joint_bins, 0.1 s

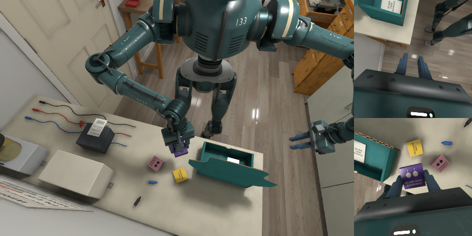R joints 81 36 -91 104 74 -77 44, 475 -110 138, 18 8 -98, 42 -91 0, 54. L joints 62 76 -71 97 108 -79 -83, 405 351 141, -7 -43 -90, -99 17 0, 26. Torso joints 483. Base. Camera 713 -93 764, -51 -6 -86, -11 99 0

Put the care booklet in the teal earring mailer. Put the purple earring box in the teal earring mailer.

129 114 125 128 124 125 158 111 128 128 128 128 128 128 128 61 128 128 128 128
